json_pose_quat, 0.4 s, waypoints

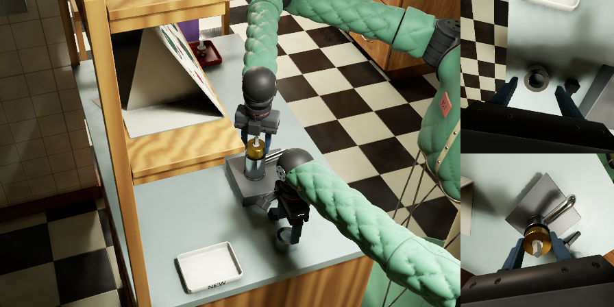R 697 -3 142, 0 0 -100, -93 37 0, 49. L 650 222 68, 0 0 -100, 17 -99 0, 76. Base. Camera 933 1125 1185, -11 -72 -68, -99 14 1
{"right": {"position": [0.697, -0.003, 0.142], "rotation": [0.001, 0.562, -0.827, 0.000], "gripper": 0.049}, "left": {"position": [0.650, 0.222, 0.068], "rotation": [0.002, -0.996, -0.085, -0.003], "gripper": 0.076}, "base": [0.000, 0.000, 0.000]}

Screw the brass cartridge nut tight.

{"right": {"position": [0.696, -0.004, 0.142], "rotation": [0.001, 0.138, -0.990, 0.000], "gripper": 0.036}}
